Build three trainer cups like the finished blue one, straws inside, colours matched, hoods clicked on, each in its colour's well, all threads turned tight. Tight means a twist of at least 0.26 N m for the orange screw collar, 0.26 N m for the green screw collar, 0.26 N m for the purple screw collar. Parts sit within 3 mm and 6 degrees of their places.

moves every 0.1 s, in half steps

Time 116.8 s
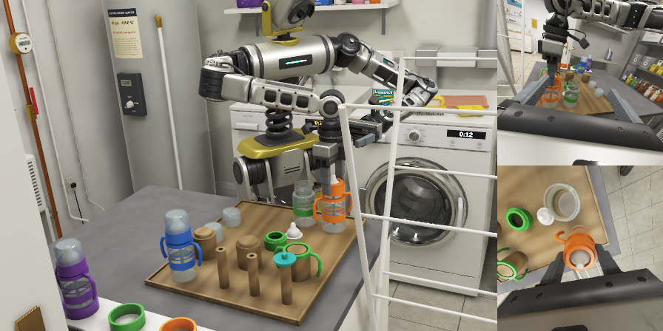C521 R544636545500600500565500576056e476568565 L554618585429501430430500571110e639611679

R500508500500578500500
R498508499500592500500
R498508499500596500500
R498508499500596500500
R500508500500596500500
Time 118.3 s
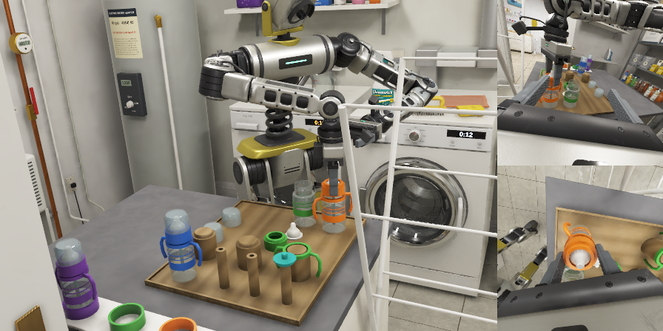C521 R544637545500600500481501402056e476567565 L554618586429501430430500571110e639611679

R500506500499596502500
R500508500499596502500
R498508499498596499500
R498506499498596499500
R498506499500596500500
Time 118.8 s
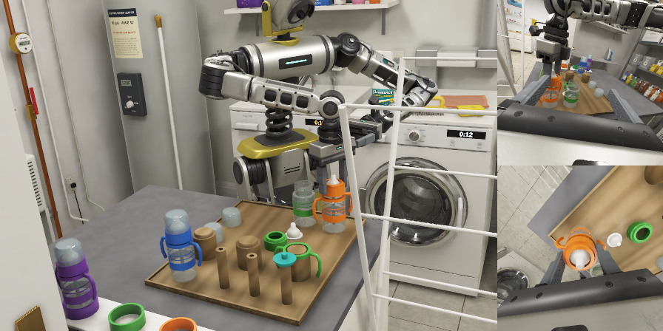C521 R544637545500600500412500452056e476566565 L554618585429501430430500571110e639611679

R498508499500596500500
R500508500500596500500
R500508500500596500500
R500508500500594500500
R498508499500594500500
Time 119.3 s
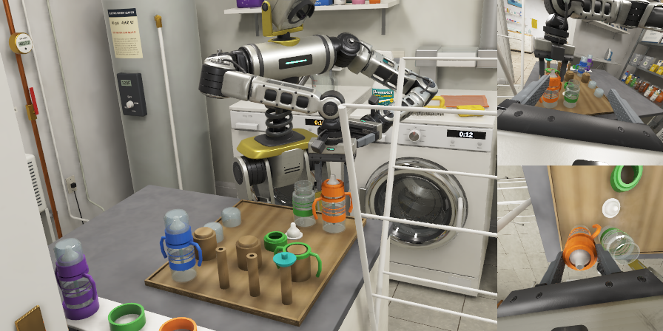C521 R544637545500600500404500529056e476566565 L554618586429501430430500571110e639611679

R498508499500596500500
R500510500500596500500
R500508500500596500500
R500510500500596500500
R500510500500584500500
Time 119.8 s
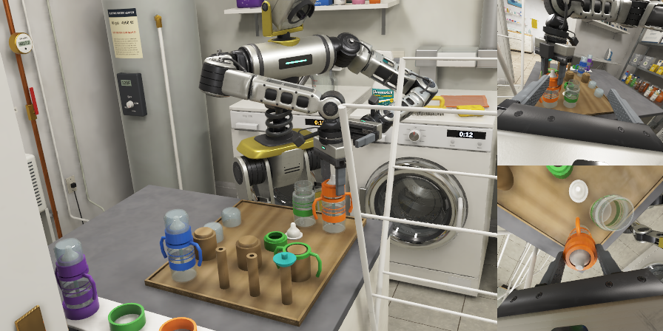C521 R544637545500600500470500595056e477565565 L554618586429501430430500571110e639611679

R500508500500566500513
R498508499500542500500
R500506500500518500500
R500496500500492500500
R500490500500466500500
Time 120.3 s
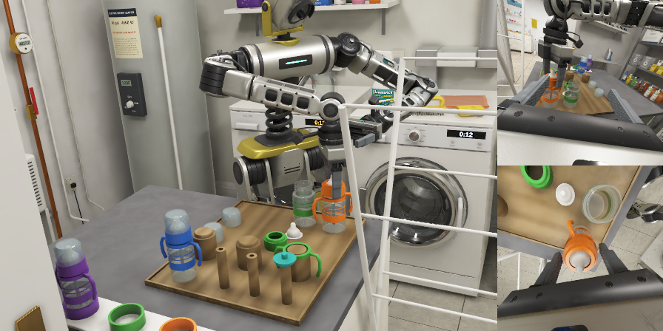C521 R544638545500600500488500599069e477565565 L554618585429501430430500571110e639611679

R500488500500442500500
R500490500500422500500
R500494500500410500500
R500498500500406500500
R500500500500406500500
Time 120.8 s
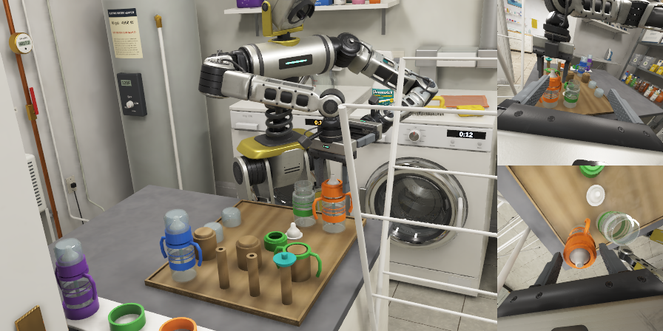C521 R544636545500600500429500570069e476566565 L554618585429501430430500571110e639611679

R500500500500408500500
R500500500500408500500
R500500500500408500500
R500500500500406500500
R500502500500406500500
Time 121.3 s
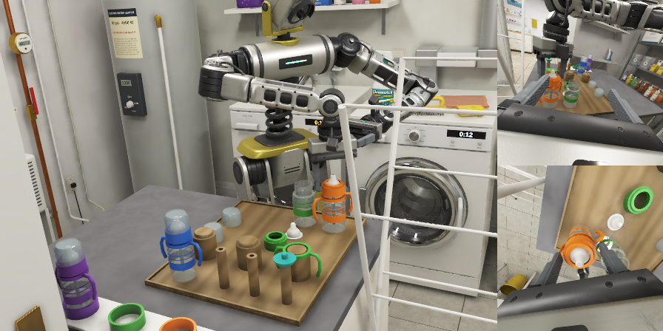C521 R544636545500600500402500482069e476567565 L554618585429501430430500571110e639611679

R500502500500408500500
R500500500500408500500
R500498500500406500500
R500500500500406500500
R500500500500408500500
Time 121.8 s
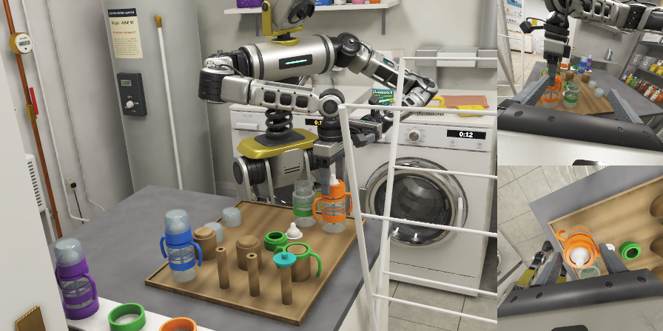C521 R544636546500600500450500413069e475569565 L554618585429501430430500571110e639611679

R500500500500408500500
R500500500500408500500
R500502500499406502500
R500500500499406502500
R502500501500408500500
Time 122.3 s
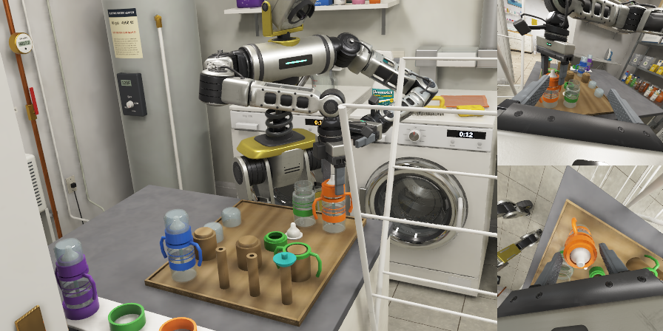C521 R544636545500600500525500403069e475570565 L554618585429501430430500571110e639611679

R500500500500408500500
R500500500500406500500
R500500500502406501500
R500500500502408501500
R500500500500408500500
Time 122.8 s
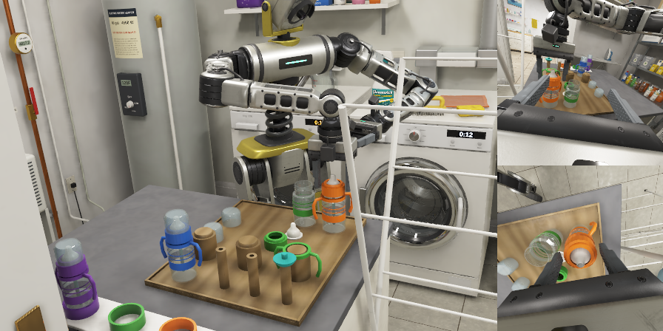C521 R544636545500600500593500464069e475571565 L554618585429501430430500571110e639611679

R500500500500406500500
R500500500500406500500
R500500500500408500500
R500500500500408500500
R500500500500408500500
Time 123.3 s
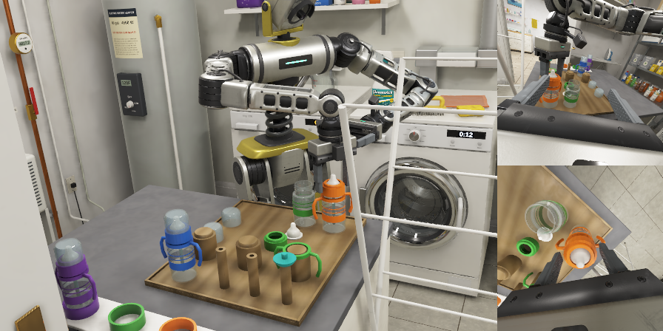C521 R544636546500600500588500548069e475572565 L554618585429501430430500571110e639611679

R500500500500408500500
R500500500499420502500
R500500500499438502460
R500500500500464500460
R500500500500486500460
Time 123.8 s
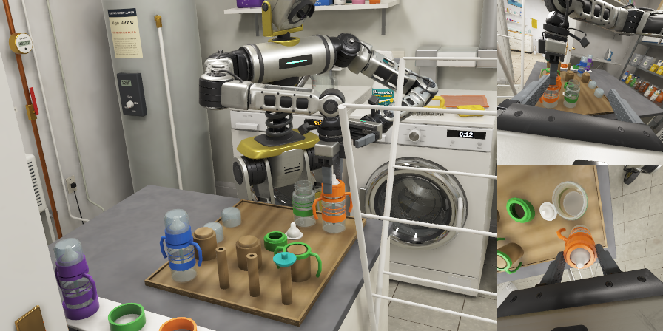C521 R544636546500600500550500587056e475573565 L554618585429501430430500571110e639611679

R500502500500498500490
R501506498500502500490
R501510498500502500490
R500512500
R500514500500500500500
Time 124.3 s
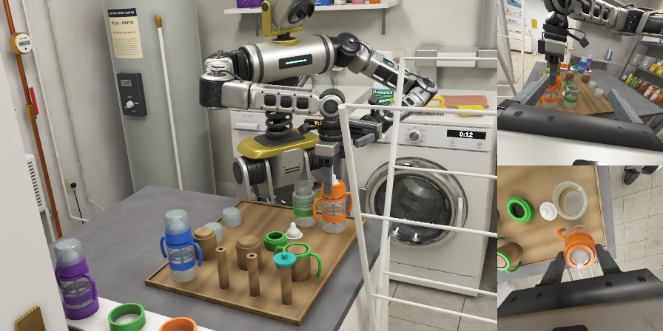C521 R544636546500600500549500587056e475573565 L554618586429501430430500571110e639611679

hold
hold
R500512500500508500500
R500512500500528500500
R500510500500552500500
R501510498501576498500
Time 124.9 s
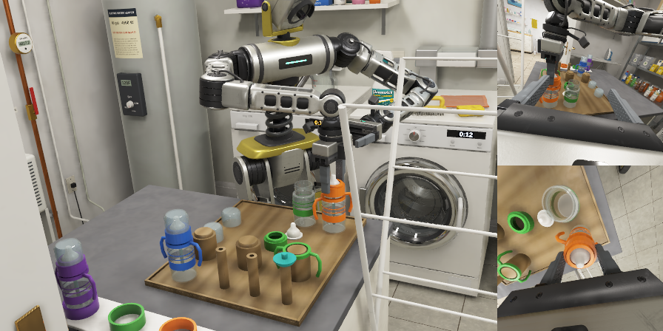C521 R544636546500600500570500571056e475573565 L554618586429501430430500571110e639611679

R501510498501590498500
R500510500500596500500
R500510500500598500500
R498510499500598500500
R498510499498598499500
